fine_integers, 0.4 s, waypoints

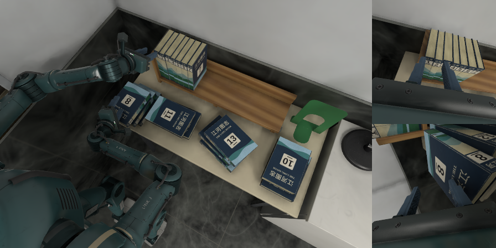R 464 150 883, 84 35 -41, -37 -16 -91, 61. L 666 83 1033, 86 0 -52, 0 -100 1, 35. Base. Camera 262 -359 1695, 30 24 -92, 49 -87 -7
46358,15005,88289,-17241,11477,-7488,6055,66563,8320,103275,27314,6,15403,3480,0,0,0

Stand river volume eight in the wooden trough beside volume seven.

42085,15916,89989,-17355,11537,-7403,6180,66592,8347,103244,27320,11,15398,3480,-2,1,1
